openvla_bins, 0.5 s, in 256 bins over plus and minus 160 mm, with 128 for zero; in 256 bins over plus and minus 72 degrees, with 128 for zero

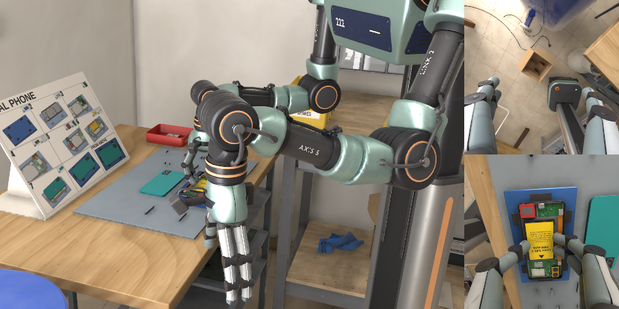R -76 69 1393, -5 92 38, -94 -18 30, 34, tips 0 -26 145, 12 25 147, -12 25 147. L -14 169 795, -3 93 37, -33 -36 87, 126, tips 0 75 145, 12 -74 147, -12 -74 147. Base. Camera 629, 3 -93 -37

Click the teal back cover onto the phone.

116 112 128 128 128 128 118 128 116 128 128 139 128 128 139 128 128 128 128 128 128 128 255 128 128 128 128 128 128 128 128 128 128 128 128
